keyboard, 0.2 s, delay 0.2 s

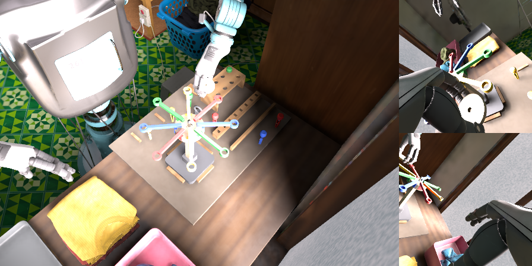R -327 638 285, 34 94 -4, 93 -34 -11, 96, tips 15 -12 123, 21 106 124, 4 106 125. L 30 725 621, -1 100 0, 46 0 89, 49, tips 15 -12 124, 21 -77 125, 4 -75 125. Base. Camera 991, 1 85 53, 100 -2 0

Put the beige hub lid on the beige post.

L> a17 r9 s48 x15
